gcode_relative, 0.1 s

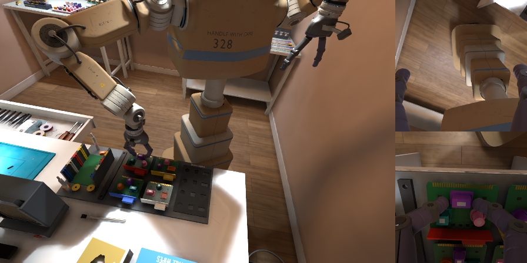R 198 -421 46, 0 0 -100, 51 86 0, 29, tips 0 -24 146, 0 22 147. L 281 144 438, 0 0 -100, 0 -100 0, 126, tips 0 75 146, 0 -74 147. Base. Camera 682 -431 689, -61 33 -72, 38 92 11

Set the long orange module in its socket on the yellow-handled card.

T1 G91 G1 X-3.2 Y-3.6 Z9.6 A0.0 B0.0 C2.8 S36.2
